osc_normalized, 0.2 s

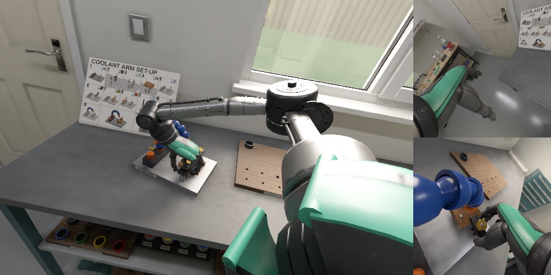R 420 -432 67, 0 -1 -100, -71 -70 0, 43, tips 15 18 124, 24 76 126, 6 76 126, -10 40 66, -21 39 60. L 555 -38 489, 0 0 -100, -100 0 0, 96, tips 15 12 123, 21 -106 124, 4 -106 125, -13 -107 122, -28 -104 102. Base. Head -53 26. Camera 136 -74 485, 44 -72 -53, -79 -60 15

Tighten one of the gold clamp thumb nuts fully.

[-0.016, -0.005, 0.000, 0.009, 0.009, -0.002, 0.13, 0.000, 0.000, 0.000, 0.000, 0.000, 0.000, 0.000, 0.000, 0.000, 0.000, 0.000, 0.000, 0.000, 0.000, 0.000, 0.000, 0.000, 0.000, 0.000, 0.000, 0.000, -1.00, 0.000, 0.000, 0.000, 0.000, 0.000, 0.000, 0.000, 0.000, 0.000, 0.000, 0.000, 0.000, 0.000, 0.000, 0.000, 0.000, 0.000, 0.000, 0.000, 0.000]
